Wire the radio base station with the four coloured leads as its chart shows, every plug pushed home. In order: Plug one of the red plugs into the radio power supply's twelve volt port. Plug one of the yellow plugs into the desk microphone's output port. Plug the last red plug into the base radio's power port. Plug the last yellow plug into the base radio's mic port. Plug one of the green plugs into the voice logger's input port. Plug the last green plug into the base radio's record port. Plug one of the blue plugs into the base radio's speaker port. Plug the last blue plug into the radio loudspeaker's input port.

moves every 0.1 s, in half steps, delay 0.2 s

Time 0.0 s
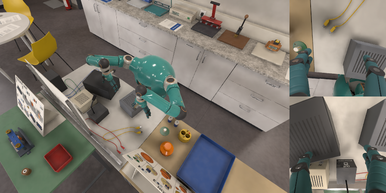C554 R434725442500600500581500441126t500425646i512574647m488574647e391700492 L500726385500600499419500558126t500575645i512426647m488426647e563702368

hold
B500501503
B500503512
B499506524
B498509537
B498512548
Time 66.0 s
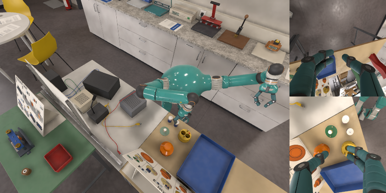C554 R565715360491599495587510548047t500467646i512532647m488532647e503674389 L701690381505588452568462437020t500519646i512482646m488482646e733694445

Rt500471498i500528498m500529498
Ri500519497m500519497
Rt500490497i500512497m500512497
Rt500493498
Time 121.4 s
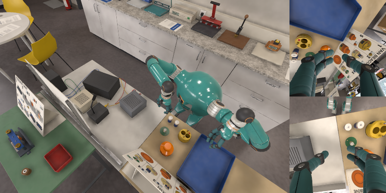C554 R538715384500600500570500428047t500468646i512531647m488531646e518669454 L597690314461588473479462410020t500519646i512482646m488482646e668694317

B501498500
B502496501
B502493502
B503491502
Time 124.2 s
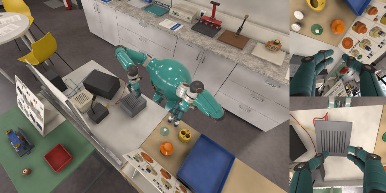C554 R482715416500600500577500437047t500468646i512531647m488531646e454669484 L549690354464588468489462408020t500519646i512482646m488482646e619694365

B515459509
B514459509
B514460509
B514460509
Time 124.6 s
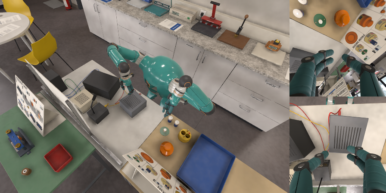C554 R468715423500600500579500439047t500468646i512531647m488531646e437669490 L536690363465588467491462408020t500519646i512482646m488482646e606694376

B514461509
B513461509
B513462509
B513463509
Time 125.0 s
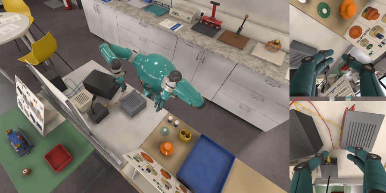C554 R454715430500600500581500441047t500468646i512531647m488531646e422669496 L524690371466588466494462408020t500519646i512482646m488482646e593694386

B513464508
B512464508
B512466507
B511467507
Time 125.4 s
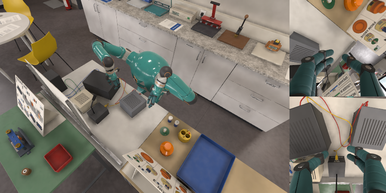C554 R441715435500600500582500443047t500468646i512531647m488531646e407669501 L512690378467588466496462407020t500519646i512482646m488482646e581694395

B511469507
B510470507
B510472506
B509474506
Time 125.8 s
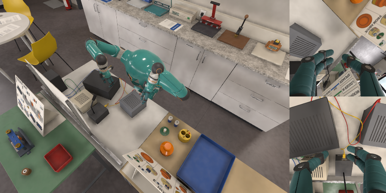C554 R430715440500600500583500445047t500468646i512531647m488531646e394669504 L502690384467588465498462407020t500519646i512482646m488482646e571694403

B508475506
B508477505
B507479504
B507481504
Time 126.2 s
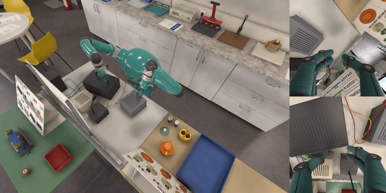C554 R421715443500600500584500446047t500468646i512531647m488531646e384669507 L494690389468588464500462407020t500519646i512482646m488482646e562694409

B506483504
B505485504
B504488503
B503490502
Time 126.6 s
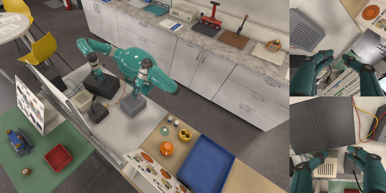C554 R414715446500600500585500447047t500468646i512531647m488531646e377669509 L488690392468588464501462407020t500519646i512482646m488482646e556694412

B503492502
B502494501
B501496501
hold
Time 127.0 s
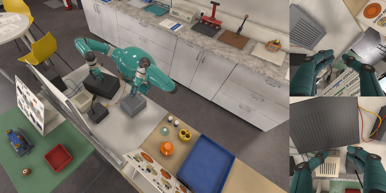C554 R411715447500600500585500448047t500468646i512531647m488531646e374669510 L486690394469588464501462407020t500519646i512482646m488482646e554694414

hold
hold
hold
hold
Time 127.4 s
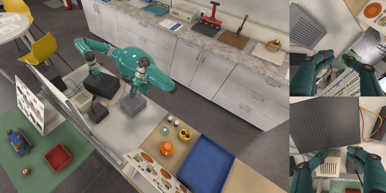C554 R411715447500600500585500448047t500468646i512531647m488531646e374669510 L486690394469588464502462407020t500519646i512482646m488482646e553694415

R487516490t500504500i500496500m500497500
R475534480t500505500i500495500m500496500
R464548472t500505500i500495500
R458552470t500505500i500495500m500496500
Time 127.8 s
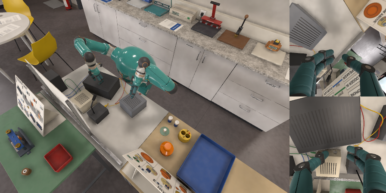C554 R409718445500600500585500448041t500471646i512528647m488529646e372672509 L486690394469588464502462407020t500519646i512482646m488482646e553694415

R464560472t500505500i500495500m500496500
R472566478t500505500i500495500m500496501e485528490
R483570486t500505500i500495500m500496501e485526493
R491572493t500505500i500495500m500496500e485526493
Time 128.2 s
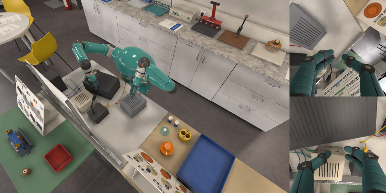C554 R401731439500600500585500448030t500477645i512523646m488525646e369678506 L486690394469588464502462407020t500519646i512482646m488482646e553694415

R497568498t500505500i500495500m500494500e488524493
R498558499t500505500i500495500m500494500
R498546499t500505500i500495500m500495500
R498536499t500505500i500495500m500494500
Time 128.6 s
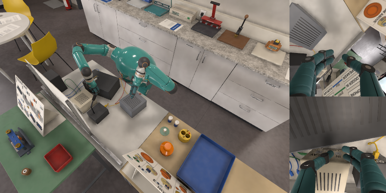C554 R400745438500600500585500448018t500483645i512517647m488519647e366684505 L486690394469588464501462407020t500519646i512482646m488482646e553694415

R500520500t500505500i500495500m500494500
R500506500t500505500i500495500m500495500
Rt500505500i500495500m500494500
Rt500505500i500495500m500494500
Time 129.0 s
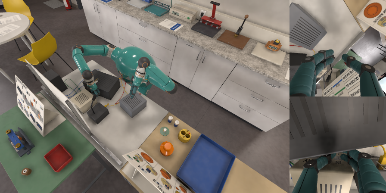C554 R400750438500600500585500448006t500489645i512511647m488513647e365686504 L486690394469588464502462407020t500519646i512482646m488482646e553694415

R500500500500502500500t500505500i500495500m500494500
R495500493500506500500t500501500i500499500m500499500
R493500487500508500500t500506497i500495498m500494498
R491500483500510500500t500514493i500489495m500489495
